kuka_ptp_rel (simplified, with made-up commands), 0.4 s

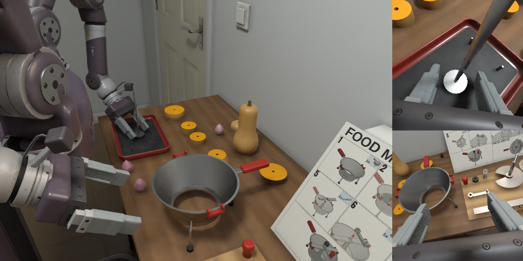R joints 124 7 46 139 66 51 -11, 166 -313 234, 84 -2 -55, -5 -100 -4, 94. L joints 47 32 74 85 90 44 -16, 294 214 32, 42 -57 -70, -81 -59 0, 58. Torso joints 761. Base. Camera 138 -673 574, 33 78 -52, 92 -39 0

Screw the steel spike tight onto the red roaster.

R: PTP_REL {A1 0.05, A2 -0.03, A3 -0.01, A4 0.04, A5 -0.04, A6 -0.01, A7 -0.01}
L: PTP_REL {A1 0.72, A2 -5.03, A3 8.90, A4 0.95, A5 17.64, A6 4.20, A7 -5.72}
